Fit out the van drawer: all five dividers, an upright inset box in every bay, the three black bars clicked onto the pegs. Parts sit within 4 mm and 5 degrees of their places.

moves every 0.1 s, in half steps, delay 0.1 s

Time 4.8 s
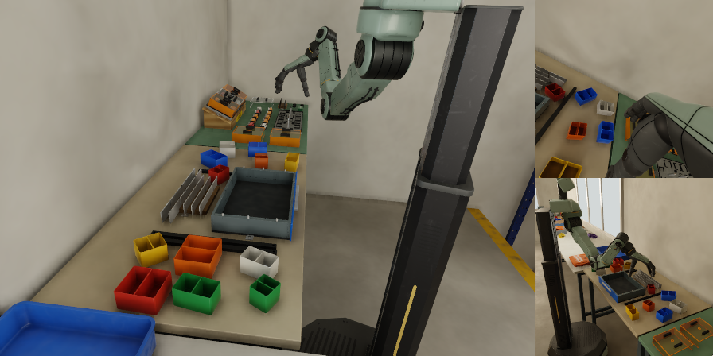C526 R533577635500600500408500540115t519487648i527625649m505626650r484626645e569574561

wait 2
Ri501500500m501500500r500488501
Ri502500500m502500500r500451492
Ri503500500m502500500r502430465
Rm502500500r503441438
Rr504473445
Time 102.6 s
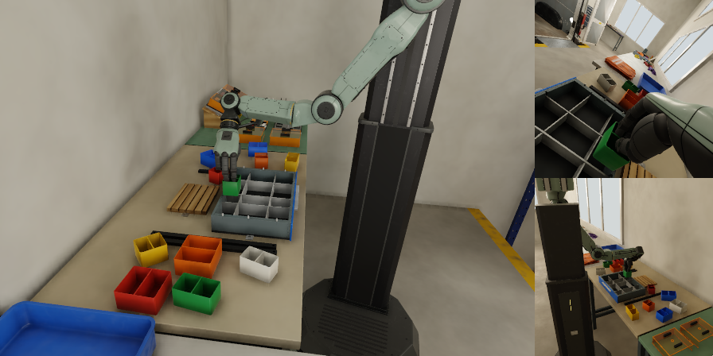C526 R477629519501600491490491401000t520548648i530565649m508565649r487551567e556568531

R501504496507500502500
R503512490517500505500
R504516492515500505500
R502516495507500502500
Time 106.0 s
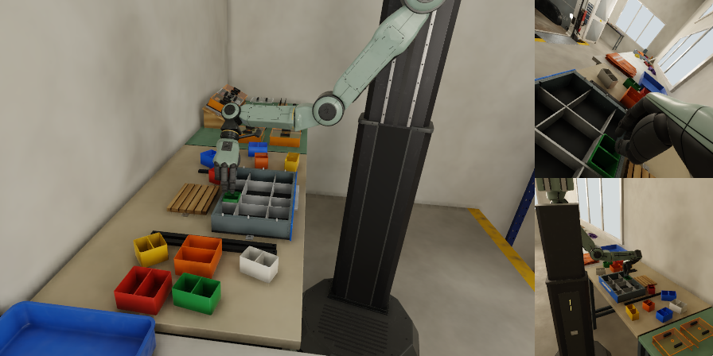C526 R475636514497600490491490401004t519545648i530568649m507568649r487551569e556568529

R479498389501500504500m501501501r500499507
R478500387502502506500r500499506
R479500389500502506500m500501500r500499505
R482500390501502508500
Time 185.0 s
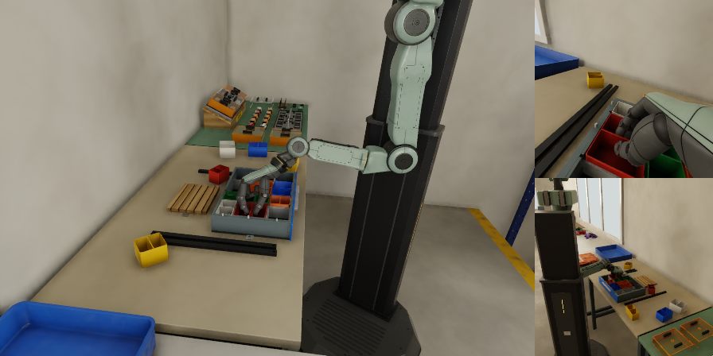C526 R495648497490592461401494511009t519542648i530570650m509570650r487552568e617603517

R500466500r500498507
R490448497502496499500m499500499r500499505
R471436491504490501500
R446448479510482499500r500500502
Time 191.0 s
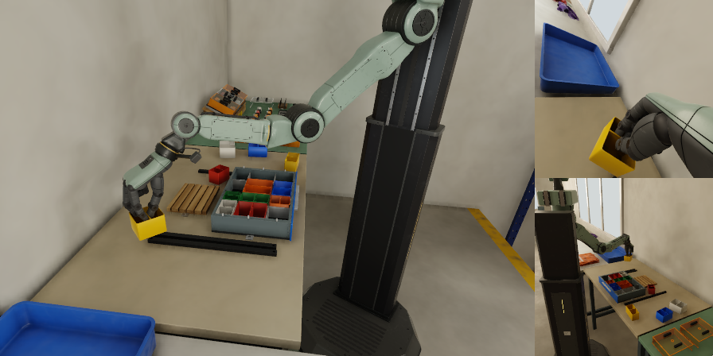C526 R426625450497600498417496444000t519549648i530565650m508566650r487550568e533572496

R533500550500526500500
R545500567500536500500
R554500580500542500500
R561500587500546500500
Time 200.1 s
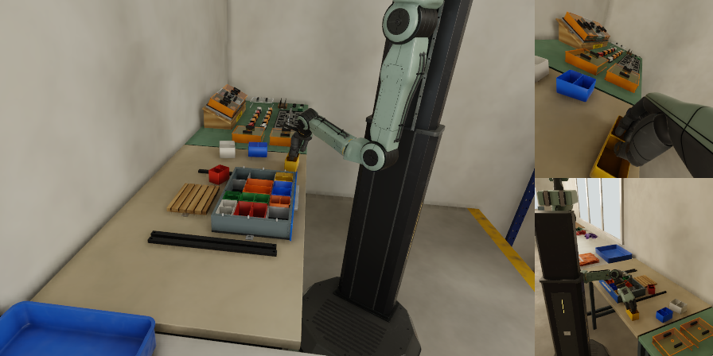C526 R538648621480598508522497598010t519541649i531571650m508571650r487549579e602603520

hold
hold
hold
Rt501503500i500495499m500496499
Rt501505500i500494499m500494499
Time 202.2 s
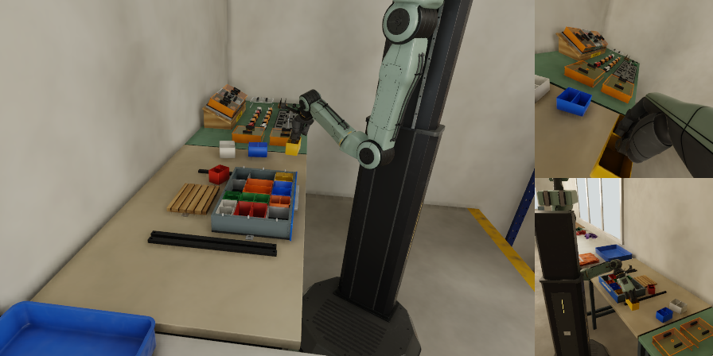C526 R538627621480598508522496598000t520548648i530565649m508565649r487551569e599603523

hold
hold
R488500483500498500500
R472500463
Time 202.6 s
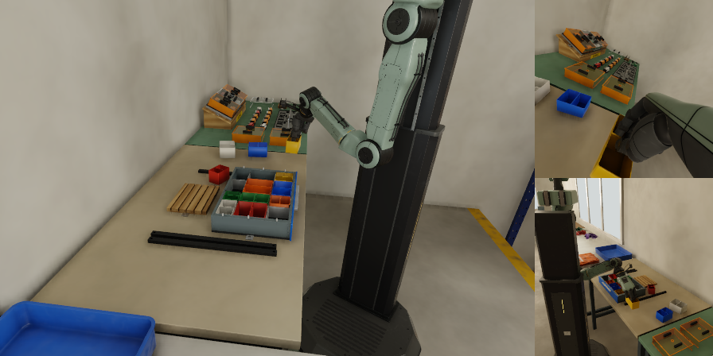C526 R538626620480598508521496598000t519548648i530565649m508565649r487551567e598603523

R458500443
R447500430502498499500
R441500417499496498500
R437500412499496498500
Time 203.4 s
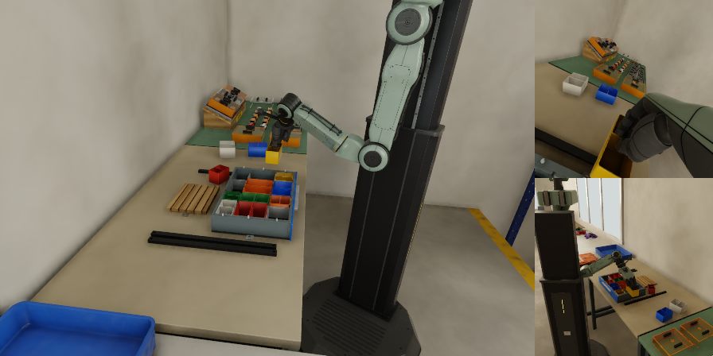C526 R514626587481598509518494598000t519548648i530565649m508565649r487551567e598603520

R431502410500496500500
R433502409
R434502411497496499500
R432500412497496499500
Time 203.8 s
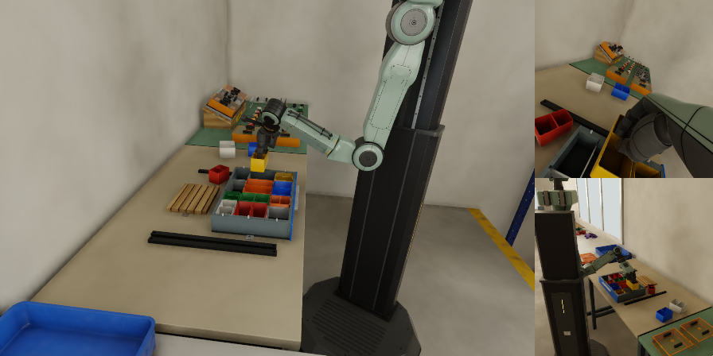C526 R499627567481598510516493599000t519548648i530565649m508565649r487551567e591603519

R431504410498496501500
R435508413498496501500
R449512429
R463512450500496500500
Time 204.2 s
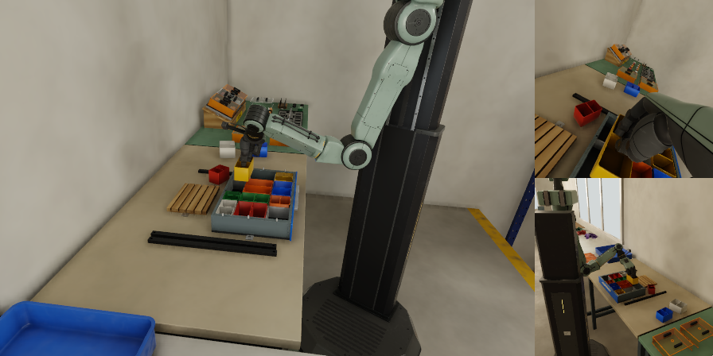C526 R485628548481598509513493599000t519548648i530565649m508565649r487551567e579601516

R478510470
R488506485
R495502493
R497500499498500501500
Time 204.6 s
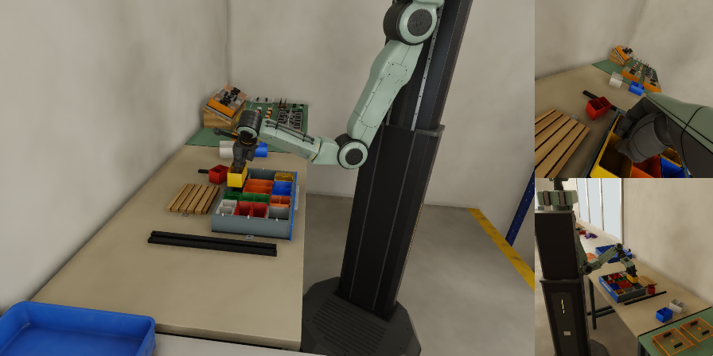C526 R480630542481598509512493599000t519548648i530565649m508565649r487551567e574599514

hold
hold
hold
R501508504493500498500
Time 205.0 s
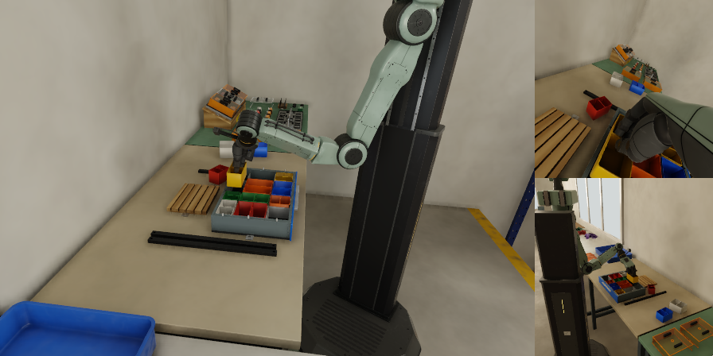C526 R480630542481598509512493599000t519548648i530565649m508565649r487551567e574599514

R502516506487500498500
R501518504
R501518502
R498516501
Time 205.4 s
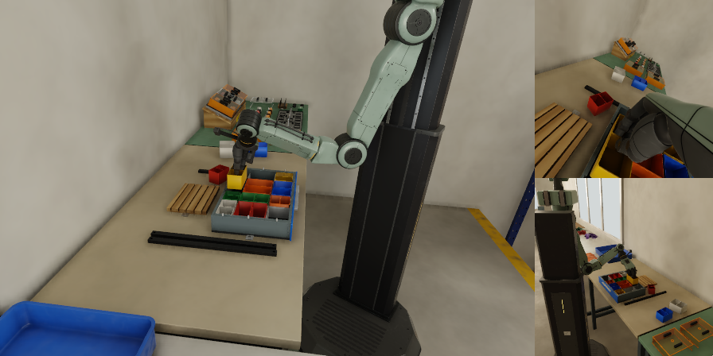C526 R480633542482598503512499599000t519548648i530565649m508565649r487551567e574599515

R496512499
R496510499
R498510501
R501508504
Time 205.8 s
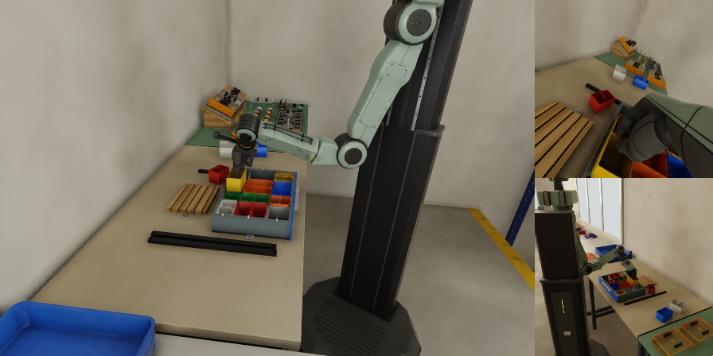C526 R479636542482598503512499599000t519548648i530565649m508565649r487551567e574599515

R502504506
R501506504
R502512499502500499500
R501518497504500499500
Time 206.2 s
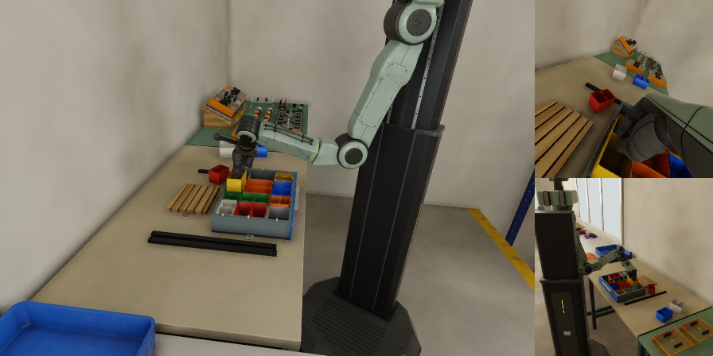C526 R480638543482598503512499599000t519547648i530565649m508565649r487551567e575599515

R499520498504500501500
R499522498
R501524497502500499500
R501524497504500499500
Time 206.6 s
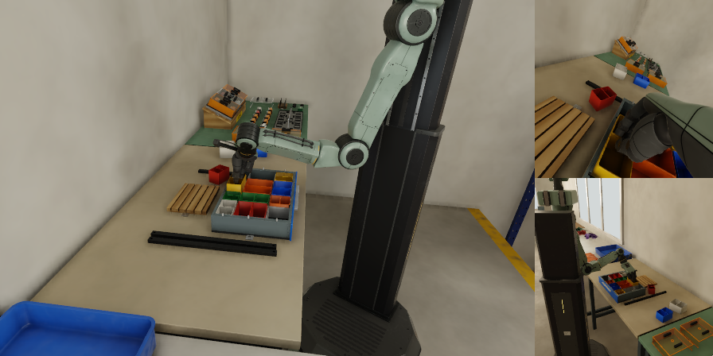C526 R480643543482598505512497599000t519547648i530564649m508564649r487551567e576600515

R501520497506500500500
R501518497
R501516497502500499500
R499510498
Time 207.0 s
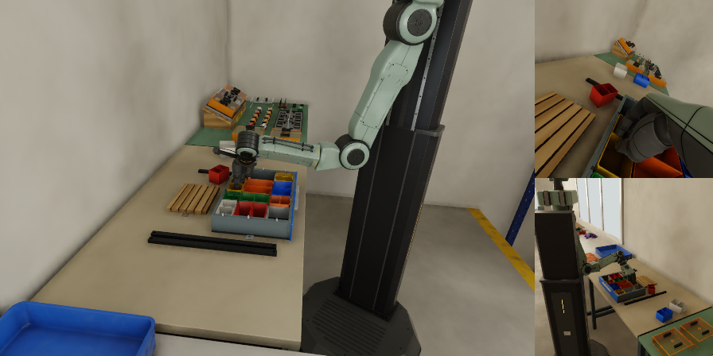C526 R480647542483598509512493599000t519547648i530565649m508565649r487551567e576600515

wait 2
R500504500t501507498i500497499m500496498
Rt500499500i500499500m500499500
Ri500501500m500501500
hold
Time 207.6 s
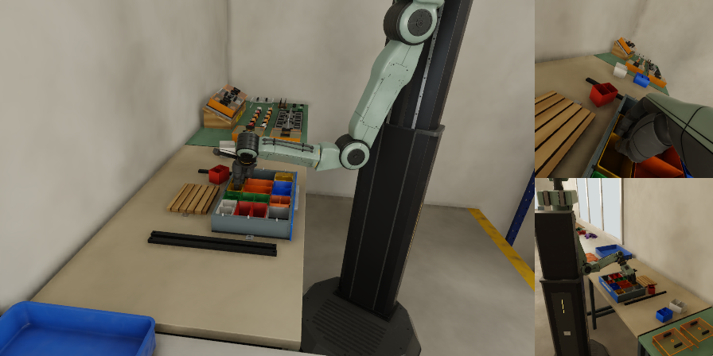C526 R480648542482598509512493599000t519546648i531565650m508565650r487551567e576600514

Rt500499500i500501500m500501500
Ri500501500m500501500
Rt500497500i500503500m500503500
Rt500498500
Rm500503500r500499503
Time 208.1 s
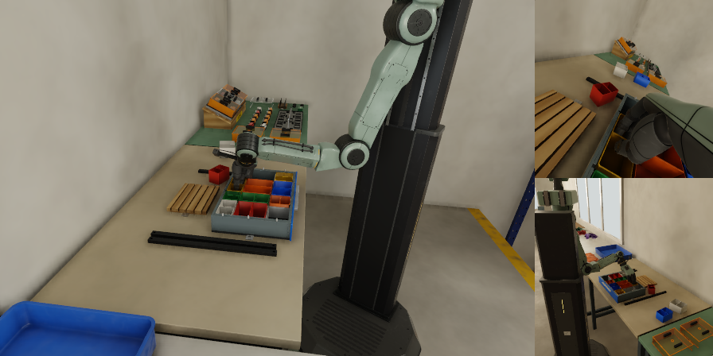C526 R480648542483598509512493599004t519544648i530567650m508567650r487551567e576600514

Rt500499500i500501500r500497507
R500488500i500501500r500498509
R500466500r500498507
R489446506499504498500r500500505
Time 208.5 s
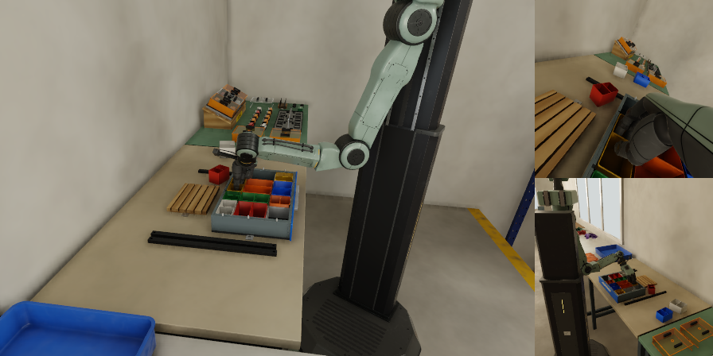C526 R480647542483598509512493599008t519543648i530569650m508570650r487549573e576600514

R474438516499512496500r500500503
R455452529497520492500r500500502
R443478542496524489500
R441494553496526489500i500501500r500500501
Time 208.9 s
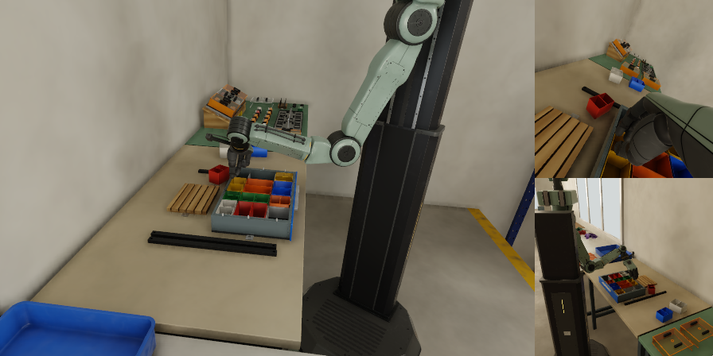C526 R475636545486599509520494598008t519543648i530570650m508570650r487548579e565596515

R447498559494526489500
R454498561495524491500
R462500567495520493500
R471500572496518495500t500499500
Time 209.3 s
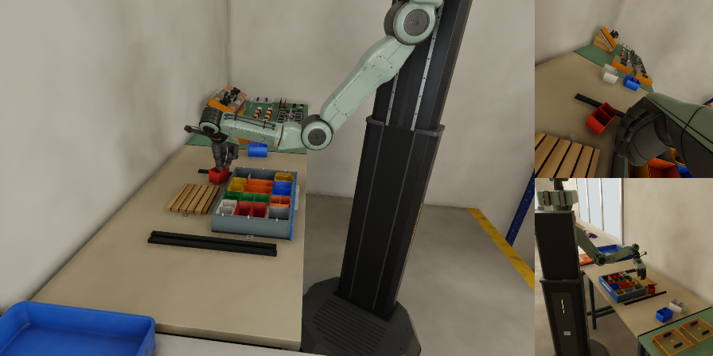C526 R463635558496600507538495592009t519543648i530571650m508570650r487548579e544584520

R475502573496518495500
R484504567496514495500
R492504556497510497500
R498504537
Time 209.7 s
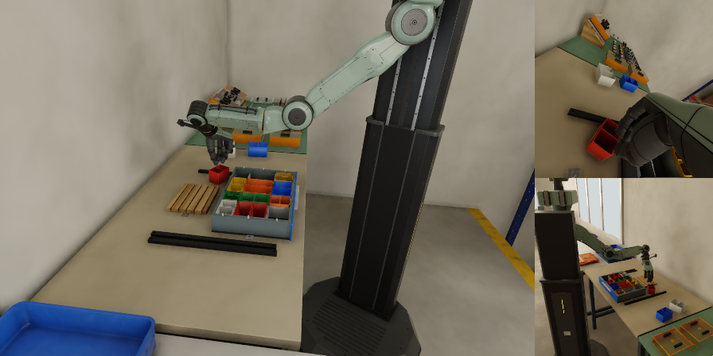C526 R458636574502600503550496587010t519542648i530571650m508570650r487548580e530571529

R499502520501502502500
R501500508
R499500503500500500500
hold
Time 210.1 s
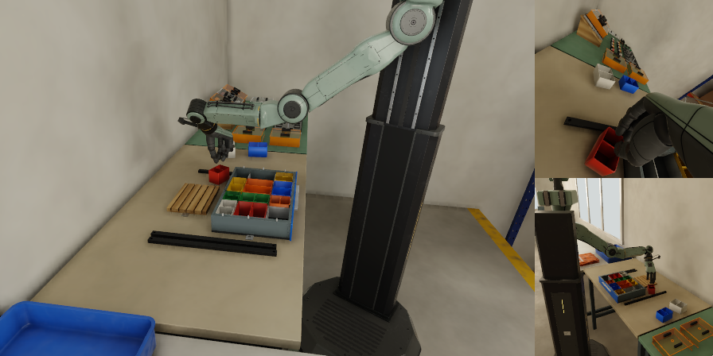C526 R458637579502600503552497585010t519542648i530571650m508570650r487548580e528568532

R500500500
hold
hold
hold
R502520499
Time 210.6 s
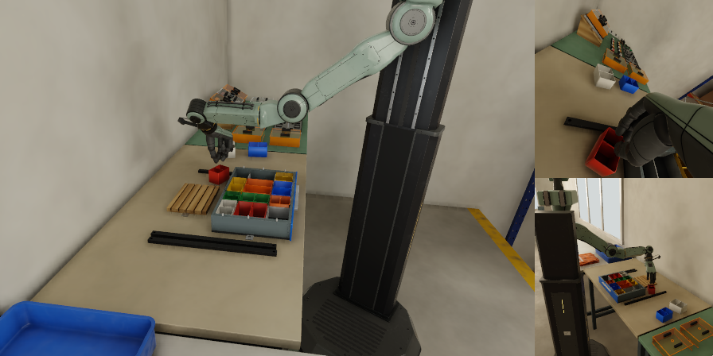C526 R458637579502600502552497585010t519542648i530571650m508570650r487548580e528568533

R502542499
R502546499
R500540500
R500530500
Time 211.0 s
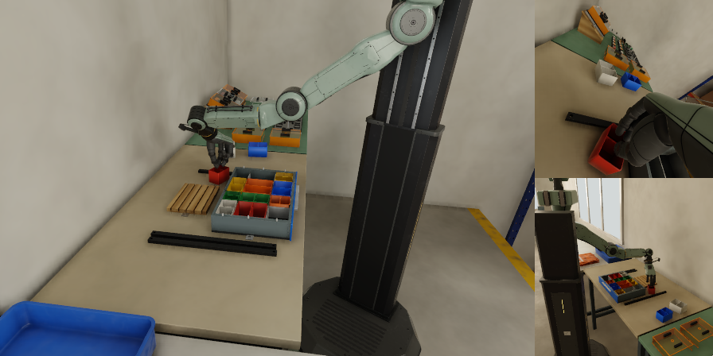C526 R458644579502600502552497585010t519542648i530571650m508570650r487548580e526566533

R500518500
R502510499
hold
Rm500501500
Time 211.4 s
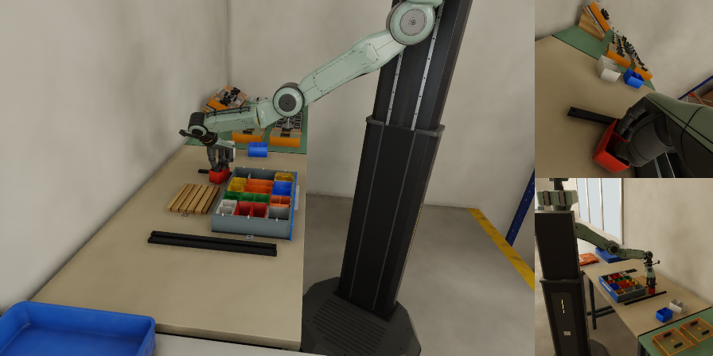C526 R458649579502600502552497585010t519542648i530571650m508570649r487548580e524563533

hold
Rt500501500i500499500m500499500
Rt500504500i500496500m500496500
hold
Rt500504500i500496500m500495500
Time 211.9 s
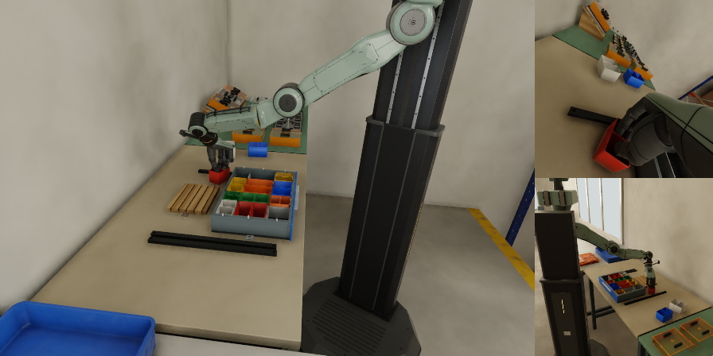C526 R458649579502600502552497585006t519544648i530569650m508568650r487548580e524563533

Rt500504500i500496500m500495500
Rt500504500i500496500m500495500
R500500500t500501500i500499500m500499500
Rt501506498i499498499m500498498r500500499
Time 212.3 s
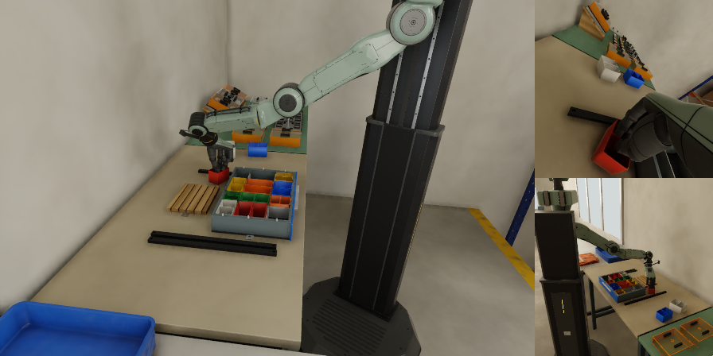C526 R458649579502600502552497585000t519546649i531565650m508564651r487548580e524563533

Rt502512496i499496498m500495497r500500496
Rt502516494i499494497m499493496
Rr500500496
R500498500i499493498m499492497r500500497
R500492500r500500497
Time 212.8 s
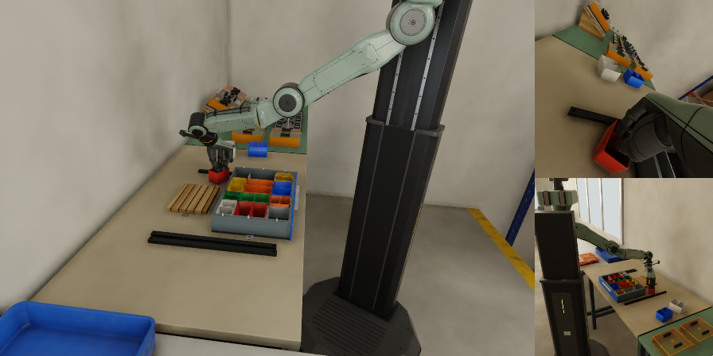C526 R458649579502600502552497585000t519548648i531565649m508565650r487549575e524563533

R500470500r500501497
R500446500
R500426500i498493497r500501497
R502418499502500499500
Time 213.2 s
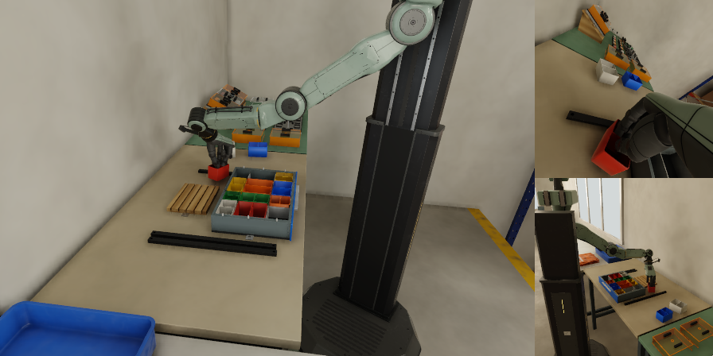C526 R458642579502600502552497585000t519547648i531565650m508564650r487549572e527567533

R502424499r500501497
R500442500
R500468500
Rr500501499
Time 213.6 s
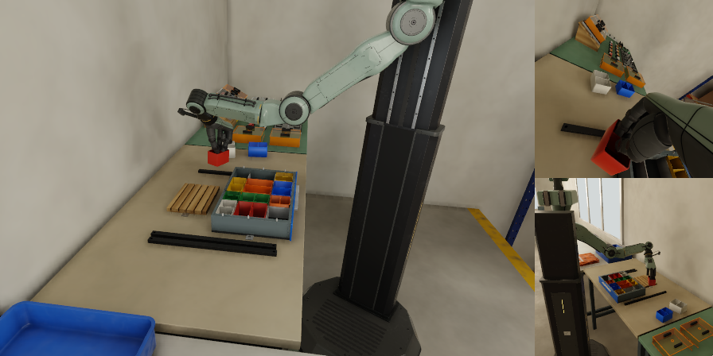C526 R458627579502600503552496585000t519547648i531564650m508564650r487550568e529570532

hold
hold
R505498485500496500500
R515498471500492500500
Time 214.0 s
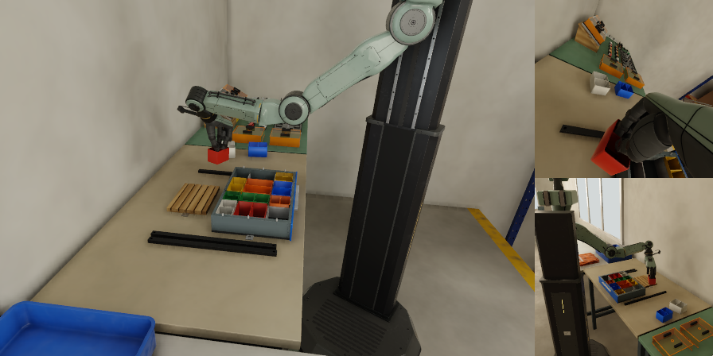C526 R458625579502600503552496585000t519547648i531564650m508564650r487551568e529570532

R526500459502488499500
R535500456501484497500
R545502458501478497500
R554506466501472497500
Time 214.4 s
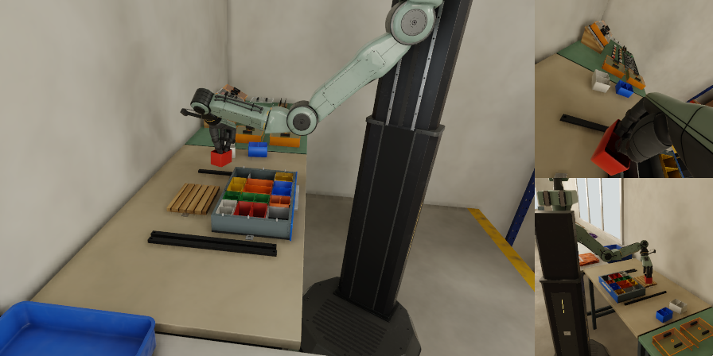C526 R463625571502600504544495590000t519547648i531564650m508564650r487551567e537578527

R562512478501468497500
R564512490501466497500
R557512499502472499500
R544510503502478499500
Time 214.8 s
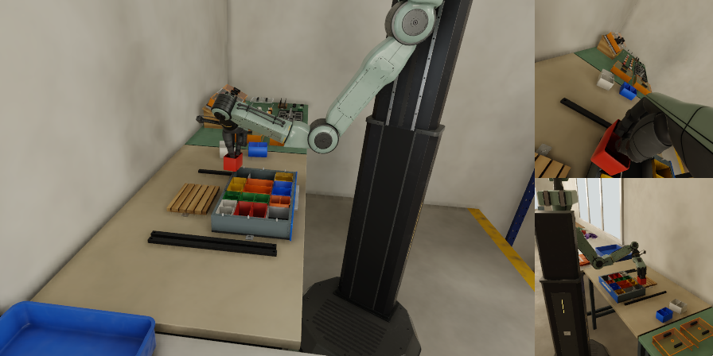C526 R476627566502600506522494597000t519547648i531564650m508564650r487551567e555591523

R525506506501486497500
R512504504501494497500
R505502502500498500500
R502502499500498500500
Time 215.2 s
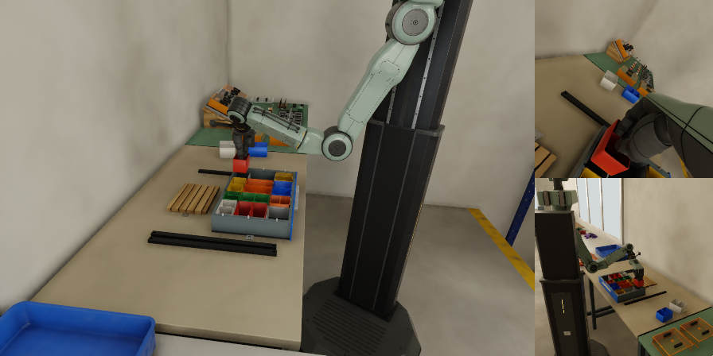C526 R482629567503600507510493599000t519547648i531564650m508564650r487551567e565596522

hold
hold
hold
R502510499
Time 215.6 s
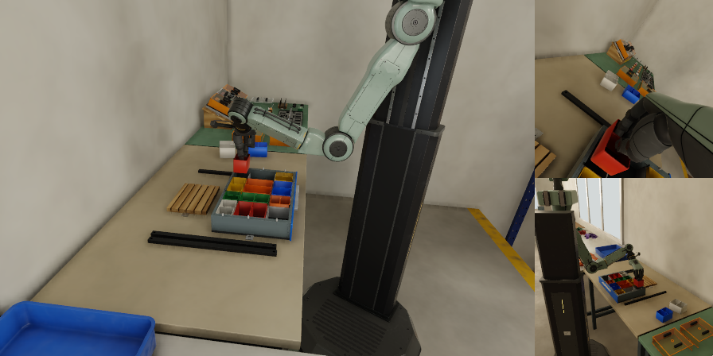C526 R483629567502600507509493599000t519547648i531564650m508564650r487551567e565596522

R503520497499500498500
R503524497
R499520498
R497514503
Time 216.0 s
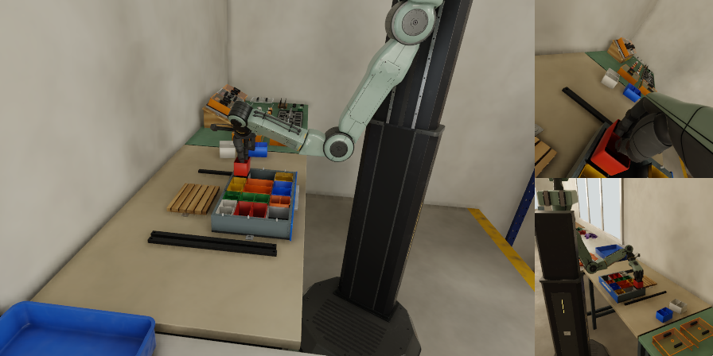C526 R483632567503600507509493599000t519547648i531564650m508564650r487551567e566596522

R496510508
R496512506
R498516501
R502520499
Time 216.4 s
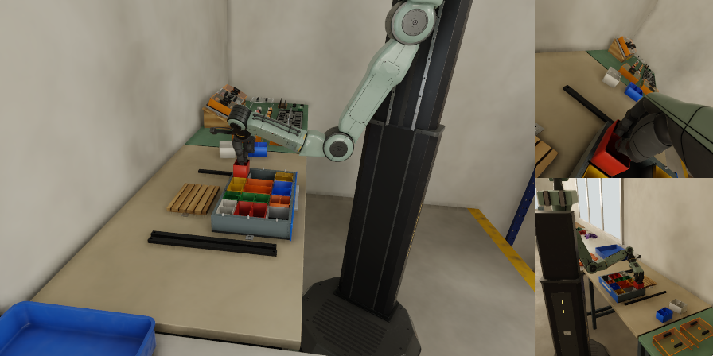C526 R482636567503600507509493599000t519547648i531564650m508564650r487551567e566596522

R502524499
R500526500
R500528500
R502526499
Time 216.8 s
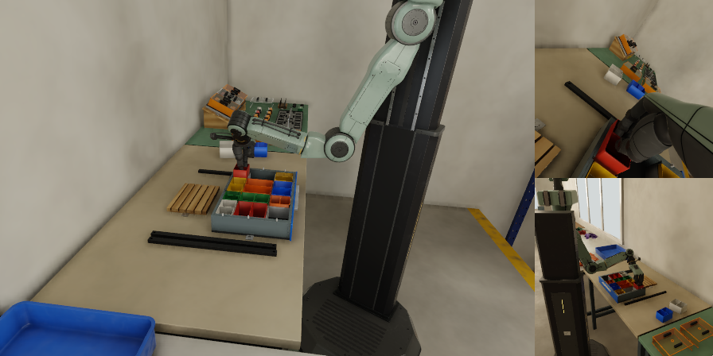C526 R482641567503600507509493599000t519547648i531564650m508564650r487551567e567597522

R502524499t501515495i499494498m499493496
R500520500
R502516499
R500508500
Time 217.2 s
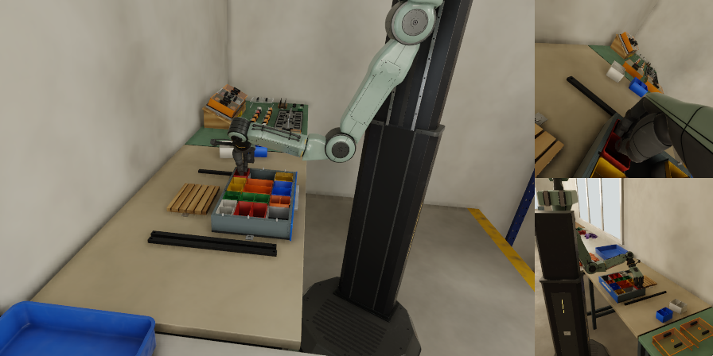C526 R483646567503600507509493599000t519547648i531564650m508564650r487551567e567597522

hold
R500502500
hold
Rt501511496i499496498m500494497
Rt500504499i500499499m500498499
